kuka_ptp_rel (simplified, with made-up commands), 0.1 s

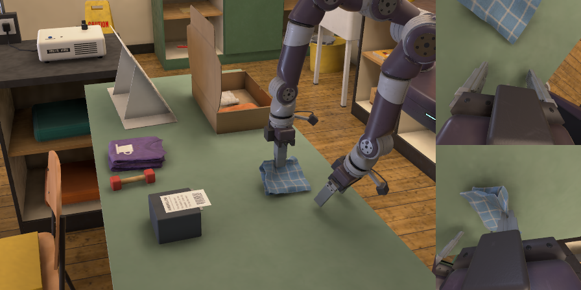R joints -4 57 7 102 -2 14 5, 448 -165 62, 0 -1 -100, 0 -100 1, 3. L joints -27 19 90 64 139 24 -172, 350 -23 24, 25 -43 -87, -87 -49 -1, 85. Torso joints 814. Base. Camera 926 1085 815, -20 -86 -47, -97 23 -1

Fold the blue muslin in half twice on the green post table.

R: PTP_REL {A1 0.78, A2 0.58, A3 0.25, A4 -0.33, A5 -0.08, A6 -0.51, A7 -0.70}
R: GRIP(5.3)
